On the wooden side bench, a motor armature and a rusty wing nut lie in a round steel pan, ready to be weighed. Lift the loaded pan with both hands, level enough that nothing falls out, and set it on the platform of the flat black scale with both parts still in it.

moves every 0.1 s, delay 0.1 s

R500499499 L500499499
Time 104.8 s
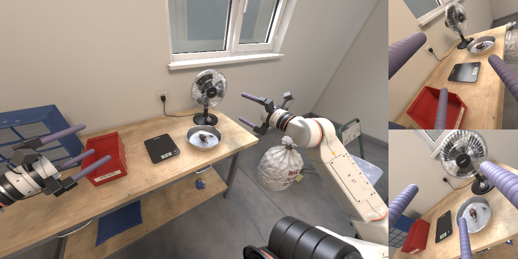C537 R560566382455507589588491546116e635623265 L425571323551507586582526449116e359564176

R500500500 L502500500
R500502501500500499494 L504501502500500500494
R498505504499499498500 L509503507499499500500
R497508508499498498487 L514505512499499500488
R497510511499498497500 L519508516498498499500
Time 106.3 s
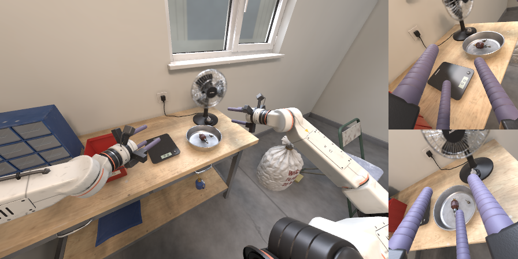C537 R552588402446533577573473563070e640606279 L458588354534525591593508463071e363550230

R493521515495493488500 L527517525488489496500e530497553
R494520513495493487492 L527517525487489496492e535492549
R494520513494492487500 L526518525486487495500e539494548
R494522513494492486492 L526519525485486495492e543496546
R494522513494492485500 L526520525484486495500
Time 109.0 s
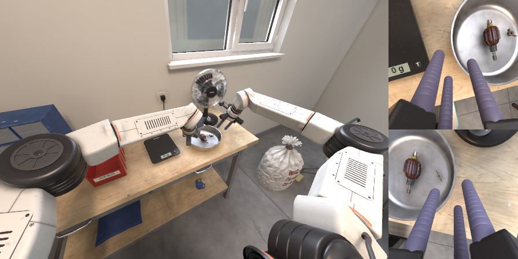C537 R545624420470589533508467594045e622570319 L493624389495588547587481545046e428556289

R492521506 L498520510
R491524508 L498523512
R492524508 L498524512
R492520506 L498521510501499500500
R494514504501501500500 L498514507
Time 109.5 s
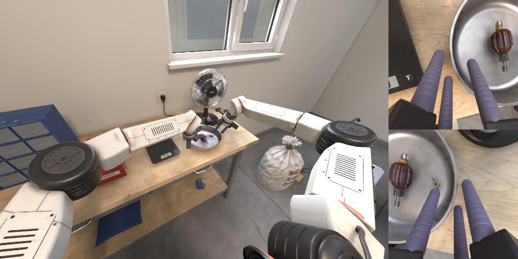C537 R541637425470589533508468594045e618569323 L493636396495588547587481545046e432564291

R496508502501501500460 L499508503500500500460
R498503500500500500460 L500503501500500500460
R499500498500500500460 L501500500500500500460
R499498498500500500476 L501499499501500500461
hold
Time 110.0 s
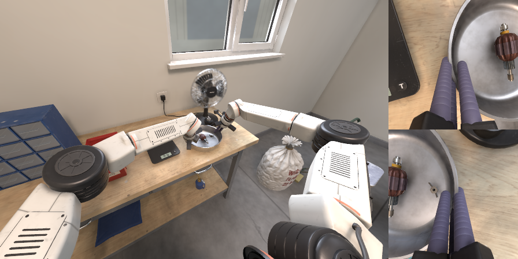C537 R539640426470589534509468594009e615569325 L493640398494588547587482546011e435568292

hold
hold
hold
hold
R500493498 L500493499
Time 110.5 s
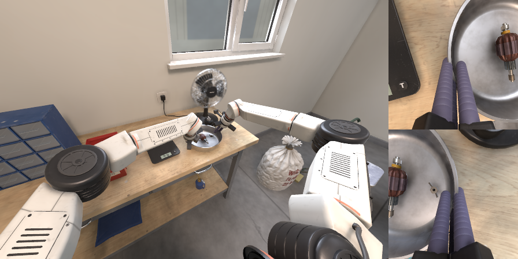C537 R539640426471589534509467594009e615569325 L493640398492588546587483546010e436568293

R500487498 L500487499
R499479498 L500478499
R499475498 L499473498
R499478498 L500475498502501497500
R500484498 L500481499
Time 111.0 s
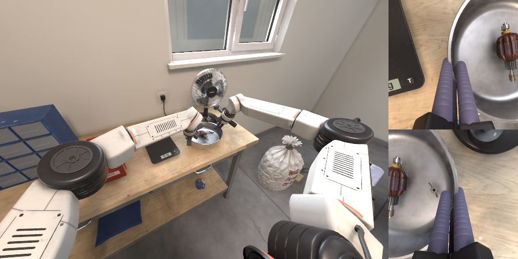C537 R539632426471589534509467594009e616568325 L493632398492588546587484546010e436564292

R500492499 L500489499
R500497499
hold
hold
R495497497 L495495498
R488495496 L488493497
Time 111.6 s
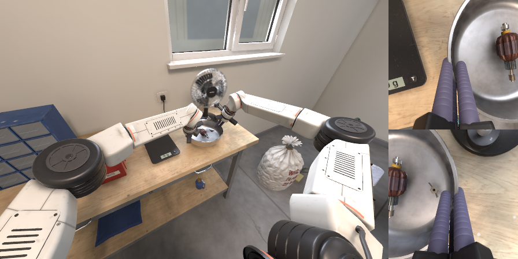C537 R539629426471590534509468594009e616567324 L493629398492588546587483546010e436562291

R476493495 L476491495
R466492493 L466490493
R458493491 L458491492
R453494490 L453492491
R451495490 L451493490
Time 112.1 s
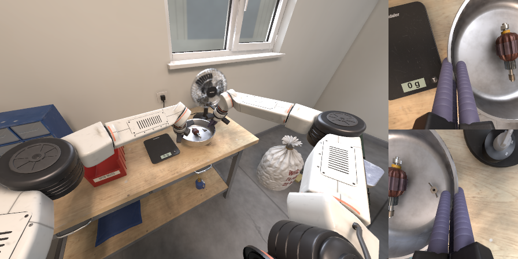C537 R524626423471589534509467594009e609563329 L478626395492588546587483546010e422558288

R450496489500499501500 L450494490
R449498489 L449495490
R449499490 L449496490
R451500490 L451497490
R453501490e467500515 L453499490
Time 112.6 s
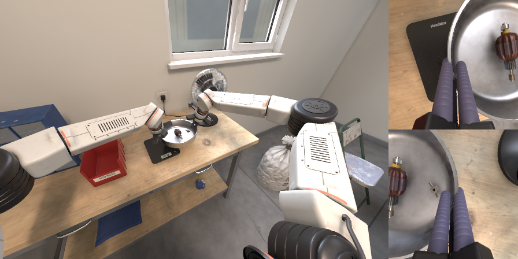C537 R497625419471590534509467594009e594556338 L451624391493588547587483546010e401557279

R456503491 L457501491
R460506492 L460504492
R466511493 L467508493
R473514494 L474512494
R484516495 L484514496
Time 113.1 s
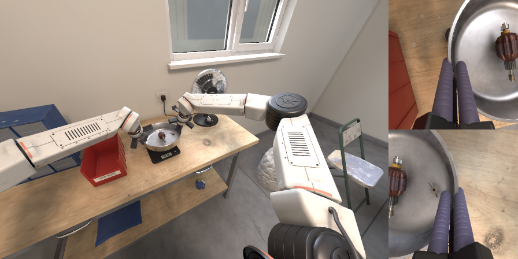C537 R474628415471590534509468594009e577555344 L428628387493588546587483546010e388559270

R492517497 L493514497
R498513498 L499510498
R500508499 L501505498
L501500498
R500501498
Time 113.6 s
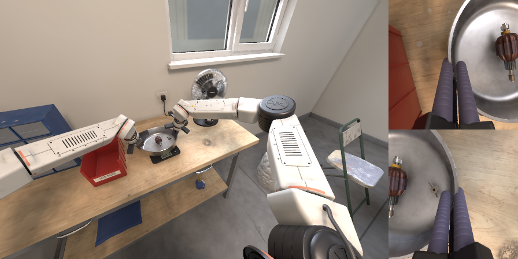C537 R469636414471590534509468594009e573558345 L423635386492588546587484546010e385563268

hold
hold
R501500499501500501535 L500501499501500497536
L499501498
hold
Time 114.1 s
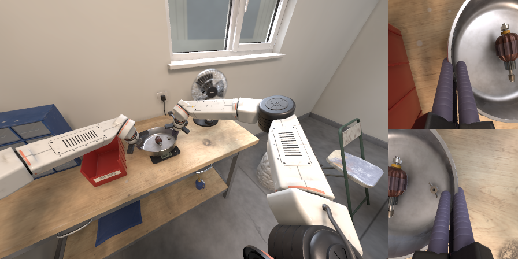C537 R469636414471589534509467594009e573558346 L423635386492588546587484546010e386563269

R501499499500499500500 L499500498
R501493497 L500493496
R504486494 L502486492
R508476489 L503477486
R511467485 L504468481501500500500
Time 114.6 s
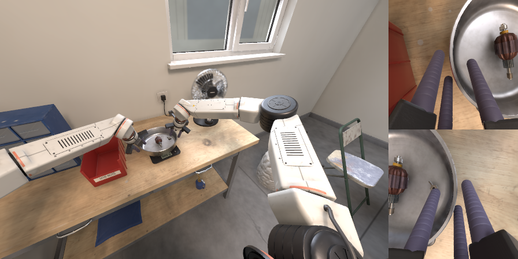C537 R470634413470589534508467594044e575557345 L423633384494588547587481546046e384563266

R512461482 L505462478
R513459481 L505460476
R513461480 L506462476
R512465480 L507465477
R510473484 L506473482
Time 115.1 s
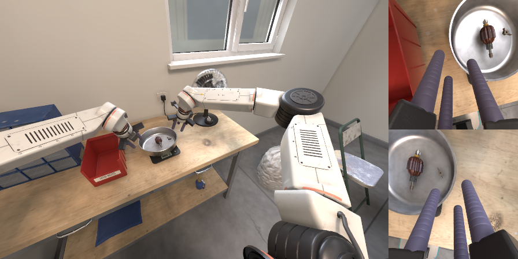C537 R477614404470589534508467594044e585549340 L426614373494588548587481546046e379551258

R506482489 L503482487
R502491495 L501492494
R500497498 L500498498
hold
hold
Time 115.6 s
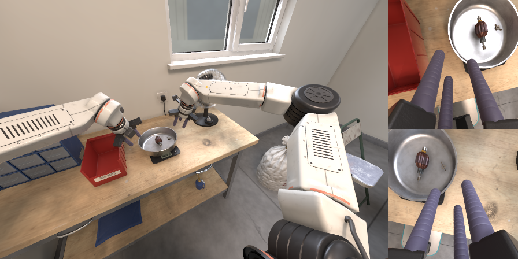C537 R480605400470589534508467594044e589546337 L427605368494588548587481546046e378547254

hold
hold
L500499498
L501499498
hold
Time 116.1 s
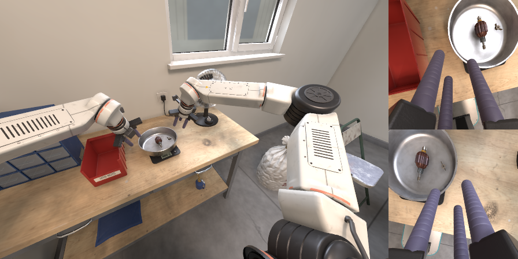C537 R480606399470589534508467594044e589546337 L428605368494588547587481546046e378547254

R500498498 L500499498
hold
hold
hold
R500499499
hold
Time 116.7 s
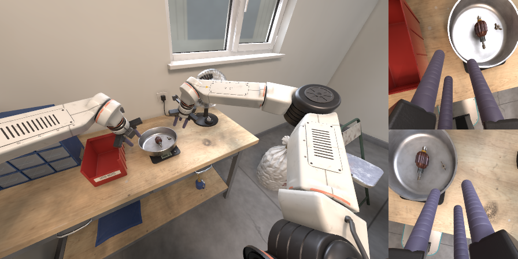C537 R480605399470589534508467594044e589546337 L428605368494588547587481546046e378546254

hold
hold
hold
hold
hold
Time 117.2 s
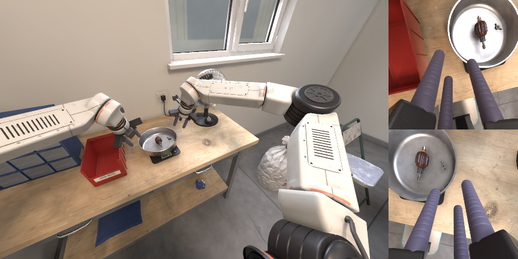C537 R480605399470589534508467594044e589546337 L428605368494588547587481546046e378547254

done
